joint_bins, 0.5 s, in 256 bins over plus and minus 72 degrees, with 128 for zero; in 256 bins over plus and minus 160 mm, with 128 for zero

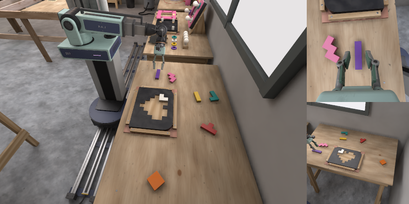R joints -94 84 40 50 -33 -88 99, 131 541 67, 54 -2 -84, -3 -100 0, 43. Torso joints 647. Camera 977 604 642, -67 -8 -74, -11 99 0

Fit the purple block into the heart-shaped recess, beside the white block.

131 122 129 129 128 134 130 114 128
